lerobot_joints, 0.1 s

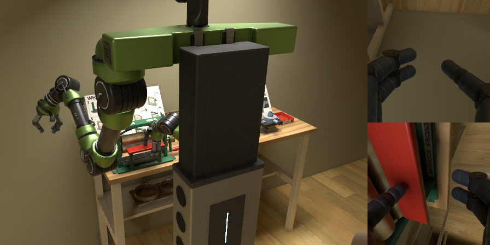R joints -38 -11 130 -28 -62 -141, 455 -1 113, 36 20 -91, -93 0 -37, 54, tips 0 -36 145, 12 35 147, -12 35 146. L joints 10 26 110 -43 -102 -117, 609 400 231, 32 11 -94, 0 99 12, 30, tips 0 24 146, 12 -23 147, -12 -23 147. Torso joints 611. Base. Camera -818 486 840, 81 -43 -40, -46 -89 1
{"right_j1.pos": -37.5, "right_j2.pos": -10.6, "right_j3.pos": 129.7, "right_j4.pos": -27.6, "right_j5.pos": -62.2, "right_j6.pos": -140.7, "right_grip.pos": 43, "right_thumb_x.pos": 0.0, "right_thumb_y.pos": -36.2, "right_thumb_z.pos": 144.9, "right_index_x.pos": 11.5, "right_index_y.pos": 35.1, "right_index_z.pos": 146.7, "right_middle_x.pos": -11.5, "right_middle_y.pos": 35.0, "right_middle_z.pos": 146.3, "left_j1.pos": 10.4, "left_j2.pos": 26.1, "left_j3.pos": 110.2, "left_j4.pos": -43.2, "left_j5.pos": -102.1, "left_j6.pos": -117.2, "left_grip.pos": 23, "left_thumb_x.pos": 0.0, "left_thumb_y.pos": 23.8, "left_thumb_z.pos": 145.7, "left_index_x.pos": 11.5, "left_index_y.pos": -22.9, "left_index_z.pos": 146.6, "left_middle_x.pos": -11.5, "left_middle_y.pos": -22.7, "left_middle_z.pos": 146.7, "t1.pos": 611.5, "forward.pos": 0.0, "left.pos": 0.0, "turn_left.pos": 0.0}

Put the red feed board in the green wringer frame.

{"right_j1.pos": -38.9, "right_j2.pos": -10.5, "right_j3.pos": 133.3, "right_j4.pos": -28.0, "right_j5.pos": -66.0, "right_j6.pos": -141.4, "right_grip.pos": 43, "right_thumb_x.pos": 0.0, "right_thumb_y.pos": -35.8, "right_thumb_z.pos": 145.0, "right_index_x.pos": 11.5, "right_index_y.pos": 35.5, "right_index_z.pos": 146.8, "right_middle_x.pos": -11.5, "right_middle_y.pos": 34.5, "right_middle_z.pos": 146.4, "left_j1.pos": 10.4, "left_j2.pos": 26.1, "left_j3.pos": 110.2, "left_j4.pos": -43.2, "left_j5.pos": -102.1, "left_j6.pos": -117.2, "left_grip.pos": 23, "left_thumb_x.pos": 0.0, "left_thumb_y.pos": 23.8, "left_thumb_z.pos": 145.8, "left_index_x.pos": 11.5, "left_index_y.pos": -23.3, "left_index_z.pos": 146.5, "left_middle_x.pos": -11.5, "left_middle_y.pos": -22.3, "left_middle_z.pos": 146.6, "t1.pos": 611.5, "forward.pos": -0.1, "left.pos": 0.2, "turn_left.pos": 0.0}
